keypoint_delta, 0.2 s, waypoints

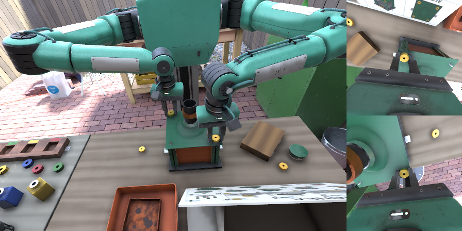R -61 428 509, 0 100 0, -100 0 9, 25. L 85 427 365, 0 100 1, -100 0 -3, 24. Base. Camera 1392, -8 65 75, 99 12 0

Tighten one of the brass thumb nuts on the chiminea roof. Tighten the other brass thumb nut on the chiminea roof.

R500501499472499493528499506 L499501500526500510474500490 B500500500
